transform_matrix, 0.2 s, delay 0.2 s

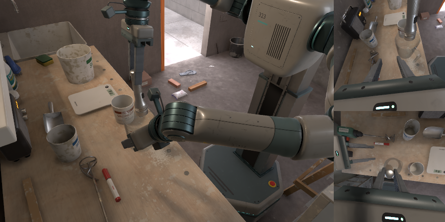R 694 -47 1192, 17 11 -98, -6 -99 -12, 29. L 767 73 1063, 16 -65 -74, -99 -15 -8, 55. Camera 934 521 1584, -40 -64 -65, -85 53 1
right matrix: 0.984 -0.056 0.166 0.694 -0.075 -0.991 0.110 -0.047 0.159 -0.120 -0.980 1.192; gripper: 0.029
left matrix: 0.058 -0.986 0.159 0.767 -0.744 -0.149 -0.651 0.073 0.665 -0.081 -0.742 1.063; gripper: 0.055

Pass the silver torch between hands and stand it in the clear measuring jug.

right matrix: 0.980 -0.036 0.194 0.694 -0.036 -0.999 -0.006 -0.050 0.194 -0.001 -0.981 1.185; gripper: 0.000
left matrix: 0.028 -0.988 0.154 0.800 -0.822 -0.111 -0.559 0.092 0.569 -0.111 -0.815 1.023
